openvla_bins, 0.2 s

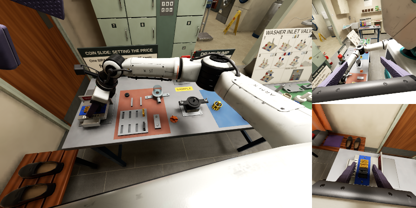R -296 17 477, -64 53 55, -12 -78 62, 66. L -120 -84 100, 85 7 52, 31 73 -61, 128. Base. Head -13 52. Camera 452, 0 -62 -78

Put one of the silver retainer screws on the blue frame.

128 120 118 128 128 128 132 128 128 128 128 128 128 255 128 128 128 128 128
